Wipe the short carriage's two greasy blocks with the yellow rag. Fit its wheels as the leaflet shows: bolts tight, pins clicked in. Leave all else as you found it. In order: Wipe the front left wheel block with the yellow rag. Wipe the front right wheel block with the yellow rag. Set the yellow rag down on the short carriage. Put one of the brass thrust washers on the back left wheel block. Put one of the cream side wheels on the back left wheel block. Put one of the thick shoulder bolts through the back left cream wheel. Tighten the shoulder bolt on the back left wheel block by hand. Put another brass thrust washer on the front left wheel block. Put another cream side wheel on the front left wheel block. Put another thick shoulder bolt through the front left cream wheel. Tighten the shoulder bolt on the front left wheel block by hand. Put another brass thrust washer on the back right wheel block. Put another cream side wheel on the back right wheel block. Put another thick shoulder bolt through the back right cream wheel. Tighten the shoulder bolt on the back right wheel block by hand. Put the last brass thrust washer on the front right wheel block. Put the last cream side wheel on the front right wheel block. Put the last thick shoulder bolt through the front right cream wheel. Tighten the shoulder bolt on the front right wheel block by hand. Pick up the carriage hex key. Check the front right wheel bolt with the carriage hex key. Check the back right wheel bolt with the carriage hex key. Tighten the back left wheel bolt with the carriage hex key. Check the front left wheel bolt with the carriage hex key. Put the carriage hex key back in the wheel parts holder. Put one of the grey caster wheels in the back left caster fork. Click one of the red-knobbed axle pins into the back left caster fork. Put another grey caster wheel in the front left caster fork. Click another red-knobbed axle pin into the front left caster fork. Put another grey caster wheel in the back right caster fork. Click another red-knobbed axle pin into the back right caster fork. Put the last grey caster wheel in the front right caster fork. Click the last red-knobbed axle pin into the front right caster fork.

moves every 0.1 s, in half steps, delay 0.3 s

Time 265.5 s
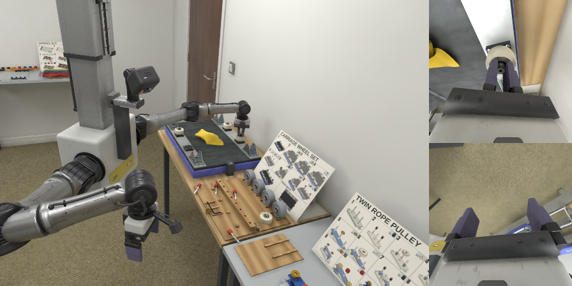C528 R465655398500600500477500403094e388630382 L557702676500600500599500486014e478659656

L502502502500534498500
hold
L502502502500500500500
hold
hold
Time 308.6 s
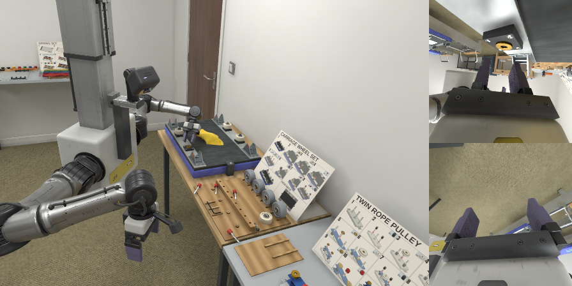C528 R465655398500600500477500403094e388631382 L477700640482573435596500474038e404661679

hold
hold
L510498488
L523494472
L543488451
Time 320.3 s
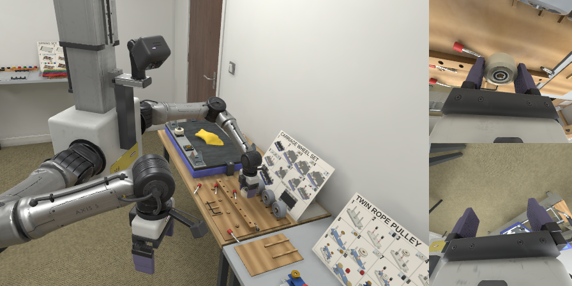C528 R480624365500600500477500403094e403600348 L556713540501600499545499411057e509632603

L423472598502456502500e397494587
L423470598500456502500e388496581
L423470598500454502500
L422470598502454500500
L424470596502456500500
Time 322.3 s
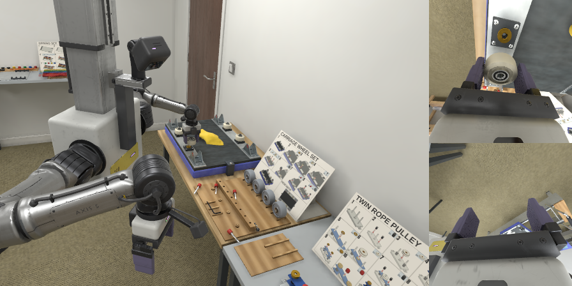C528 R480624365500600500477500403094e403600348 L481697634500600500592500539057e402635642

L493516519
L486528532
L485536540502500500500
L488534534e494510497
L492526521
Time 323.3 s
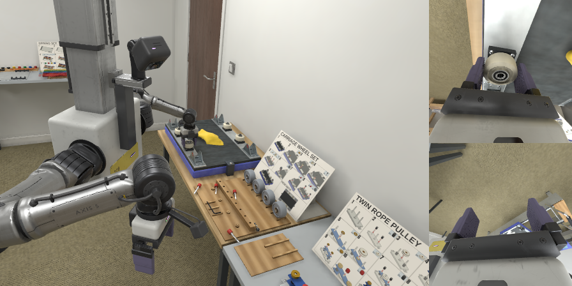C528 R480624365500600500477500403094e403600348 L478707643500600501592500539057e400636641

hold
L500500500500500500511
hold
hold
hold
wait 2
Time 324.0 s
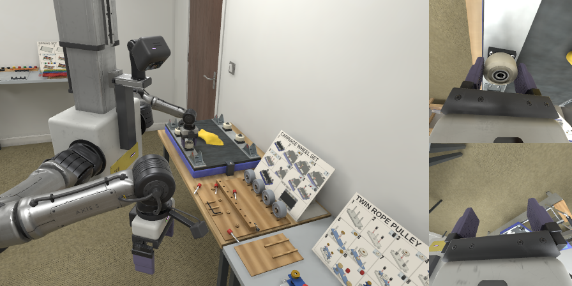C528 R480624365500600500477500403094e403600348 L478708643500600501592500539063e400636641

hold
L500498500
L503490496
L503478492
L507468481
L512460468
L515464462e506498503
L514474466e508502503
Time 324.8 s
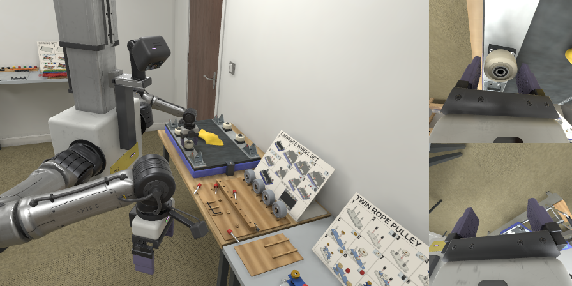C528 R480624365500600500477500403094e403600348 L478705642500600501592500539068e400636641

L510486477e512504502
L506494491
L500500498
hold
hold
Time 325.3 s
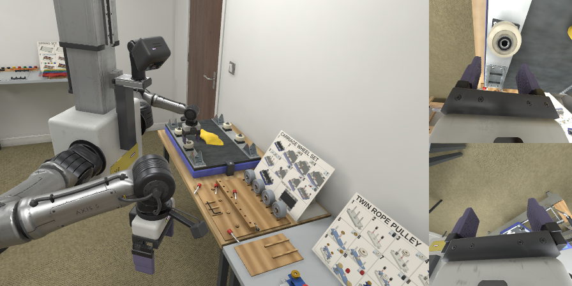C528 R480624365500600500477500403094e403600348 L482698634500600501592500539068e402635642

hold
L511498484500496500494
L523498463500490500500
L542498438500482500500
L556498417500476500500e576504518
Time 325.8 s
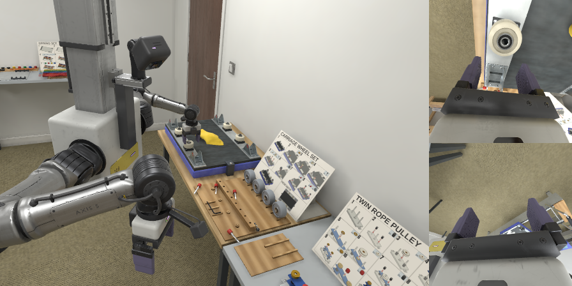C528 R480624365500600500477500403094e403600348 L482697634500600501592500539068e402635642

L565500400500472500500e603504516
L568502394498468500500e616496513
L568508392498468500500e629488505
L568512394500468500500
L568514394500468498500
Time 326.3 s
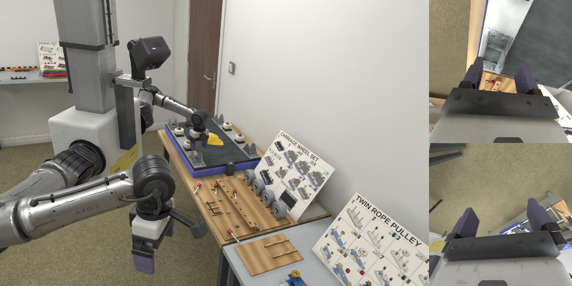C528 R480624365500600500477500403094e403600348 L495697613500600501582500557062e419635645

L568516394498468500500
L568518394498468500500
L570518395500468500500
L568516392500468500500
L568516392498468500500e622488420
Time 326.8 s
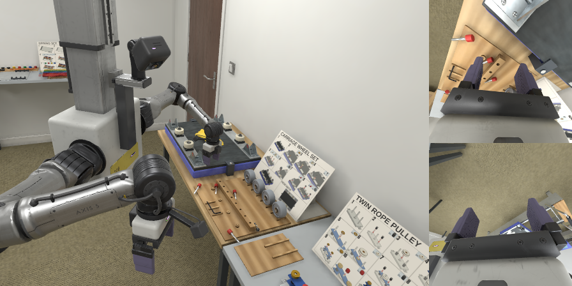C528 R480624365500600500477500403094e403600348 L513701584499600501562500579062e457630642

L568516394498470498500e614490411
L568516394498470498500
L568516394498468500500
L568518394500468500500
L568516394500468500500
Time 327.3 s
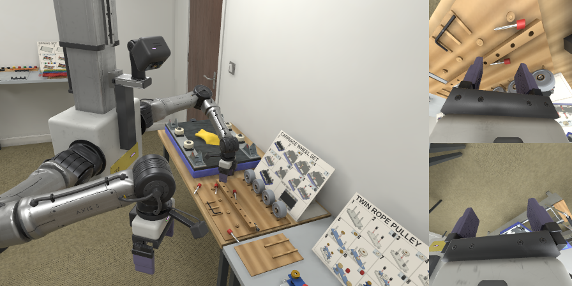C528 R480624365500600500477500403094e403600348 L532705556500600501536499593062e493625622

L570516395498468498500e562514393
L569516397498470498500e555516388
L567516396500470498500
L565516400500470500500
L559514409500472500500
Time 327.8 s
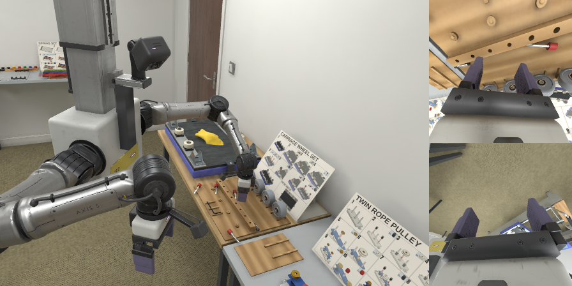C528 R480624365500600500477500403094e403600348 L550710527499600500507500600062e514629595

L547510433498480498500
L532506457498486498500
L515504484
L505502497
hold
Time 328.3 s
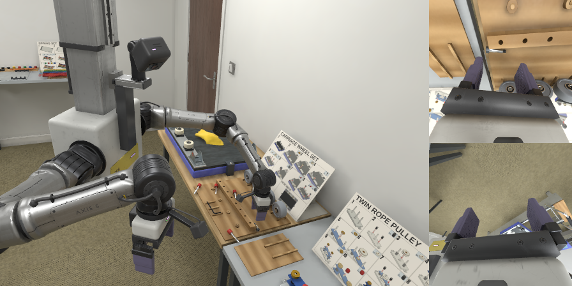C528 R480624365500600500477500403094e403600349 L565714503500600500484500599062e523636567

L502500502
hold
hold
hold
L502500502
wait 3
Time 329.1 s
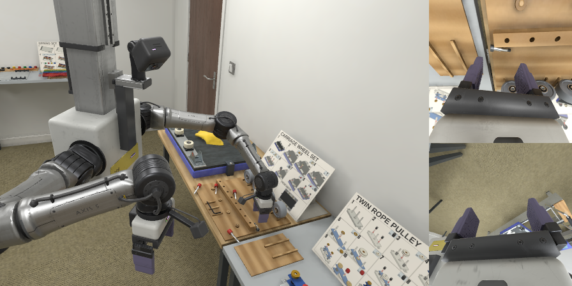C528 R480624365500600500477500403094e403600349 L566714502500600500482500598062e523637564

L500512500
L500528498e501508486
L498546498e499524484
L498558498e497534481
L500556498
L500542500
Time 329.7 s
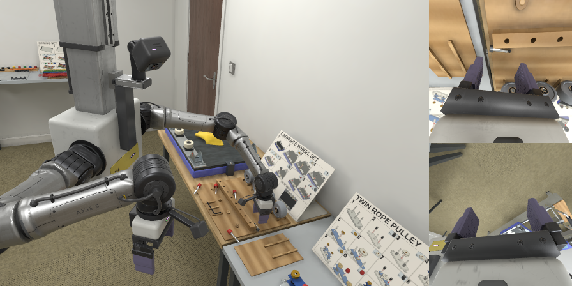C528 R480624365500600500477500403094e403600349 L567716502500600500482500598062e523638563

L500528500
L500516500
hold
hold
hold
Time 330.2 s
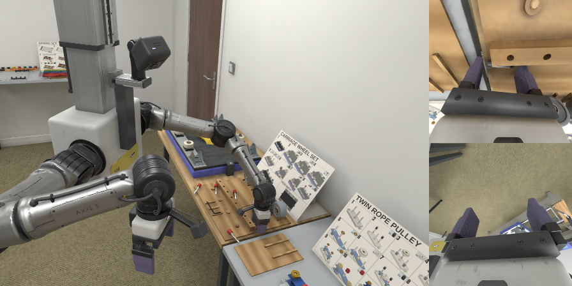C528 R480624365500600500477500403094e403600348 L566729502500600500482500598062e522645559

L502500500500500500460
L500500500500500500460
L500500500500500500460
L500500500500500500460
L500500500500500500460
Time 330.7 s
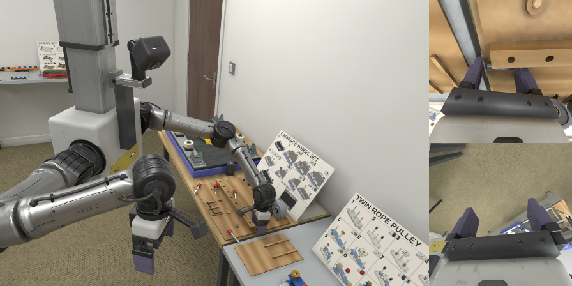C528 R480624365500600500477500403094e403600348 L567730502500600500482500598062e522646558

L500500500500500500490
L500500500500500500490
L500500500500500500490
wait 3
L500498500
L500492500
L500484500
L503470505500504500500
L506458511500510500500
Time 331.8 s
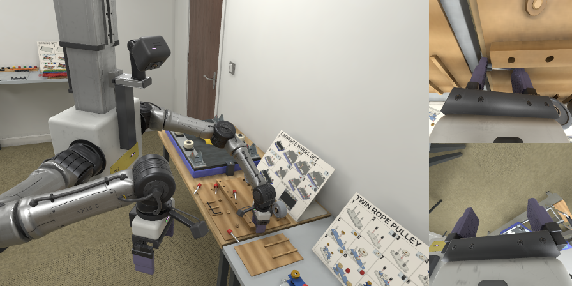C528 R480624365500600500477500403094e403600348 L567730502500600500482500598048e522646558

L515460527502522500500
L524480547502536500500
L527506552502542500500
L524528545502536500500e497512508
L515536529500524500500
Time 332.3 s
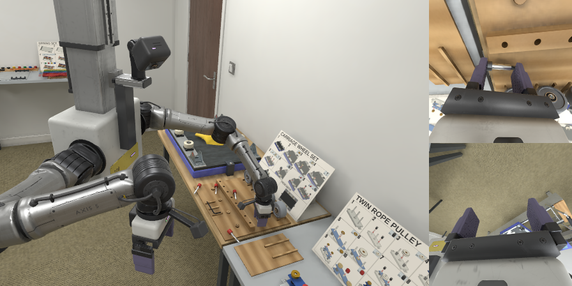C528 R480624365500600500477500403094e403600348 L568722505500600500491500600048e522641563

L506534511500512500500
L501524504
L500514500
L502508500
hold
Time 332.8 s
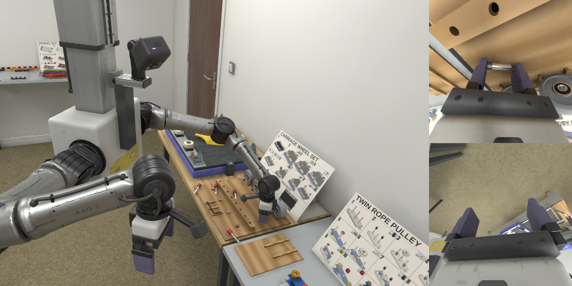C528 R480624365500600500477500403094e403600348 L573728514500600501518499598048e521645565

hold
hold
hold
L500500500500500500514
hold
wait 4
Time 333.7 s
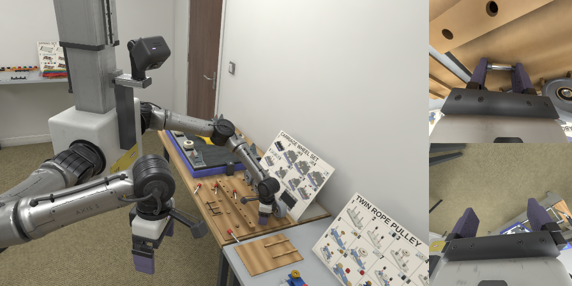C528 R480624365500600500477500403094e403600348 L573730514500600501518499598048e521646564

hold
hold
L500498500
L500496500
L500494500
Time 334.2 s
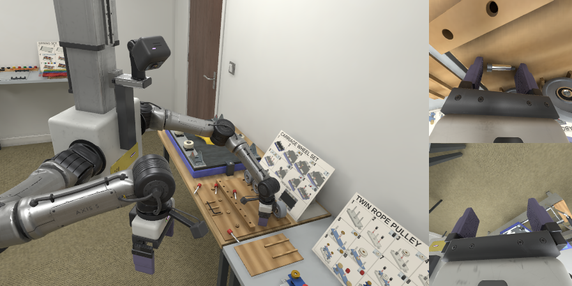C528 R480624365500600500477500403094e403600348 L573730514500600501518499598062e521646564

L500482500
L500470500
L500468500
L500474500
L500484500
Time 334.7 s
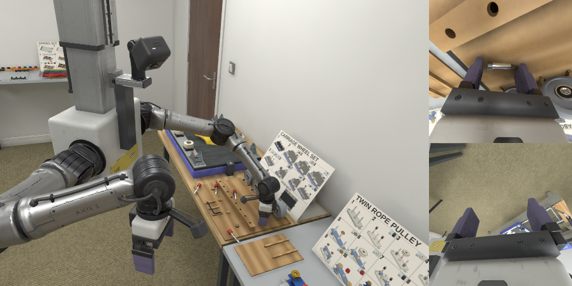C528 R480624365500600500477500403094e403600348 L573728514500600501518499598062e521645565

hold
hold
L500500500
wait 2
L498500498
hold
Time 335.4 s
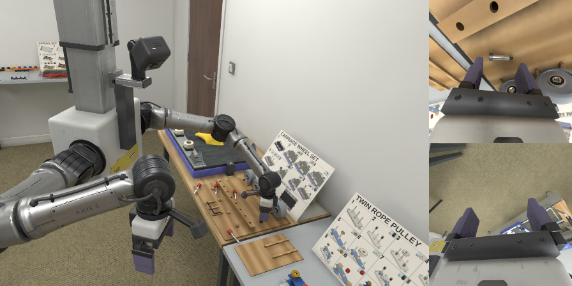C528 R480624365500600500477500403094e403600348 L573723514500600501518499598062e522642567

L500500500
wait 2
L498496498504512499465
L497492495510524500500
L497486491520542502500e506480469
L498482489526558503500e507476459
L496480487531568506500e507478450
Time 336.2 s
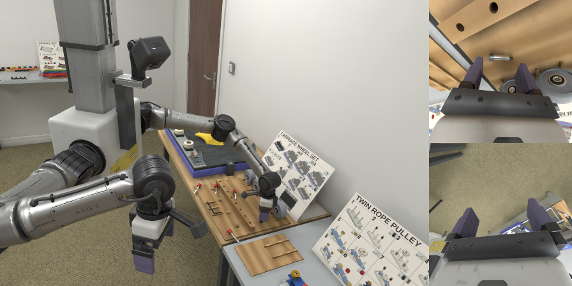C528 R480624365500600500477500403094e403600348 L573722514500600503521497598062e522642566

L494482487535572510500
L494482487536574515500
L494482487537572519500
L494482487538570525500
L494482487537568529500e497494437
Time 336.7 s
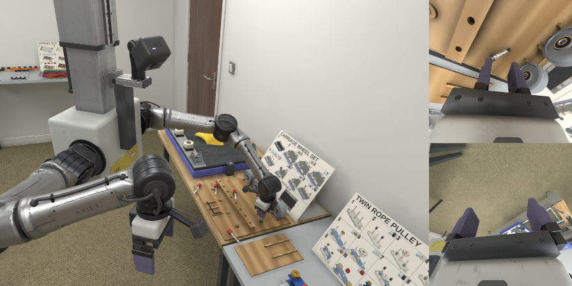C528 R480624365500600500477500403094e403600348 L572718511504596526568479570028e523637555

L494482487535564531500e496496440
L496484487534556528500e493500448
L496488491526540523500e493500458
L497492493517526517500
L500494498509512508500
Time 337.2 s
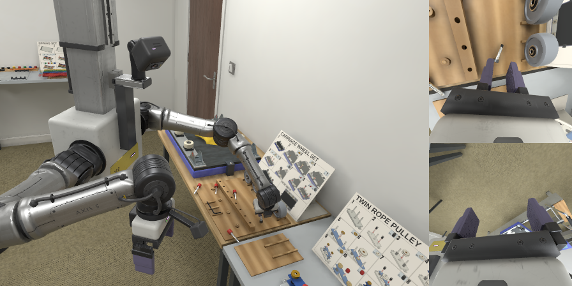C528 R480624365500600500477500403094e403600349 L571713508508586551598484512027e523635540

L500500500504504503500
hold
hold
L501512506e501516508
L504526513e500532512
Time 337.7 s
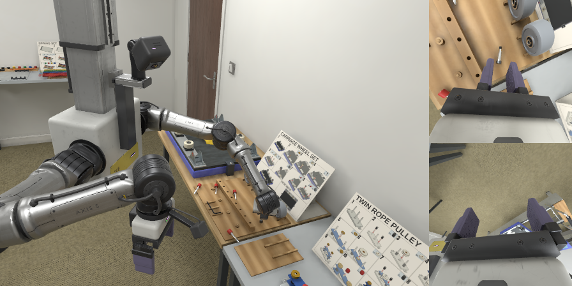C528 R480624365500600500477500403094e403600348 L570711506511577563599500483027e522635534

L504546523500498500500
L505556527
L506554523500498500500
L503544515
L501530506
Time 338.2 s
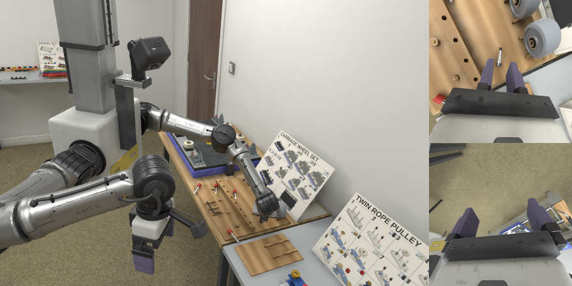C528 R480624365500600500477500403094e403600348 L571716509510577563599500484027e521641535

L500518502498500498500
hold
hold
hold
L500500498500500500473
